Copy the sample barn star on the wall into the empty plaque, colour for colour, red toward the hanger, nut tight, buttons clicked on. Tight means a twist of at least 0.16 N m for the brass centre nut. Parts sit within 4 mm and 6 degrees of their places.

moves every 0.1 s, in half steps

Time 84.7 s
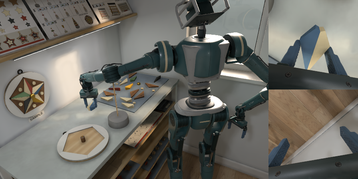C529 R670776548500600500454500589110e693659513 L412697539501600501400501504052e462615491

L494506376498514500500
L502506376498514500500
L504506376498514500500
L504508378500514500500
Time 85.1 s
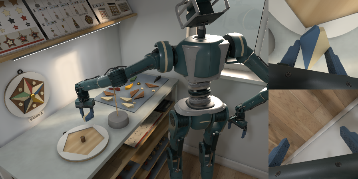C529 R670776548500600500454500589110e694659513 L412698512500600500401500515052e472614479

L504508382500514500500e542510460
L503504410500512500500
L501502442498508500500
L499502472
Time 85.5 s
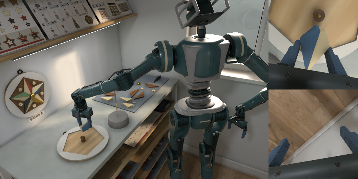C529 R670776548500600500454500589110e693659513 L412700492500600501403500523052e478616472

hold
hold
hold
L503512510500498500500
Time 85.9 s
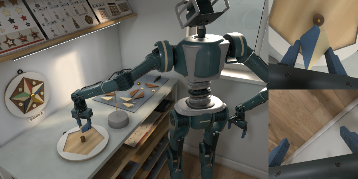C529 R670776548500600500454500589110e693659513 L412700491500600500403500523052e479616472

L505526516500496500500
L503538512
L500542504
L498536500
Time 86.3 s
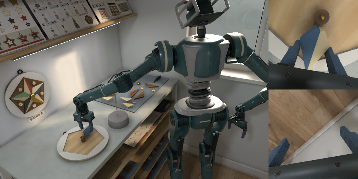C529 R670776548500600500454500589110e693659513 L413708493501600500402501522052e477619474

L500528500
L500520500
L500516500
L500512500
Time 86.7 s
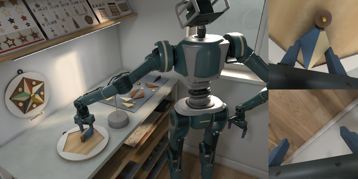C529 R670776548500600500454500589110e693659513 L413713494500600500402500522052e476622475

L500510500
L500506498
L498502496
hold
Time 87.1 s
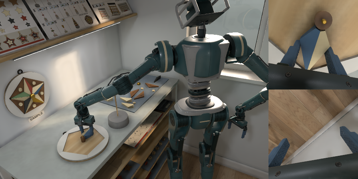C529 R670776548500600500454500589110e693659513 L413714493500600500402500522052e476623475

L500502498
hold
hold
hold
L500500500500500500510
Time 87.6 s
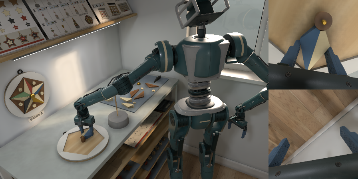C529 R670776548500600500454500589110e693659513 L413714493500600500402500522052e476623475

L500500500500500500507
hold
hold
L500488500
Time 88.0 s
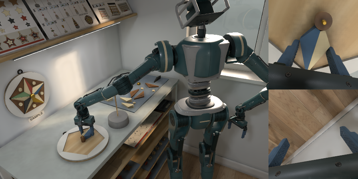C529 R670776548500600500454500589110e693659513 L413714493500600500402500522059e476623475

L500470500
L500450500
L500432502
L501438516
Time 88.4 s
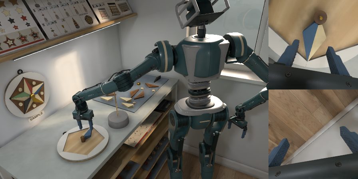C529 R670776548500600500454500589110e693659513 L413702493500600500402500522059e478618473

L500462542502502498500
L498484576506504498481
L498492608508506498500
L500494626508506498500
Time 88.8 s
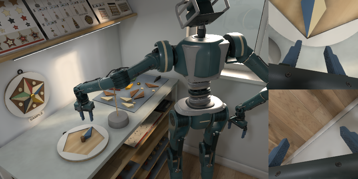C529 R670776548500600500454500589110e693659513 L412698512501600504403500525044e474615476

L501494632506506498500
L503494630508508498500e459510548
L509494631508508496500e461512552
L515496629508506496500e461508556
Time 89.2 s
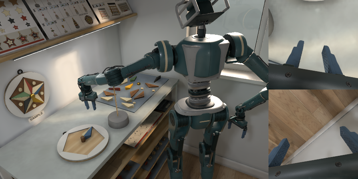C529 R670776548500600500454500589110e693659513 L413696536503600508405501530040e465616487

L517496631508508498500e463506560
L519496629508508498500
L523496629508508496500
L528500626508508496500
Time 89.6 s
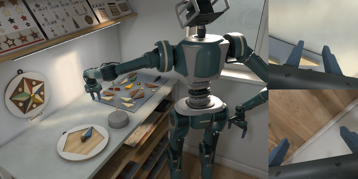C529 R670776548500600500454500589110e693659513 L418695568506599514407501536040e457616501

L534500626508508498500
L538500626508506498500
L540502624508506496500
L542502622508508496500
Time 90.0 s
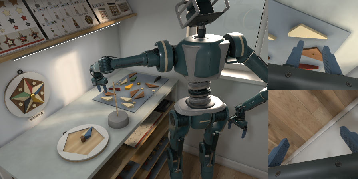C529 R670776548500600500454500589110e693659513 L426696595509598519409500541040e452614520

L546502619508508496500
L552504619508508496500
L556506619508508496500
L560506617508508496500
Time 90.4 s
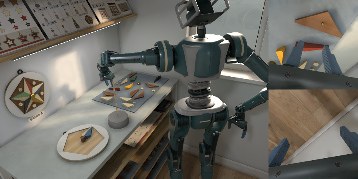C529 R670776548500600500454500589110e693659513 L436696618512596523411500545040e452612541

L562506615508506496500
L564506611508506496500
L568506610508508496500e531512592
L573508608508508496500e539514590
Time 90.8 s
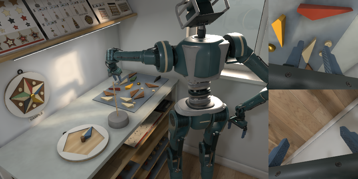C529 R670776548500600500454500589110e693659513 L452698646517594528414500551040e457615561

L573508606508506496500e547516593
L563514589506506496500e550522581
L545524564e543534558
L524524537502502498500e530530534
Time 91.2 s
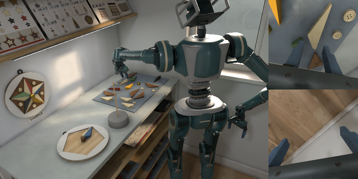C529 R670776548500600500454500589110e693659513 L464701663520593531416500554040e467620578

L509512514e513512515
hold
hold
hold
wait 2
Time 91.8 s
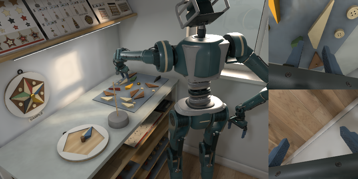C529 R670776548500600500454500589110e693659513 L464702664521593531416500554040e469622580

hold
L498500500
hold
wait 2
L502526494
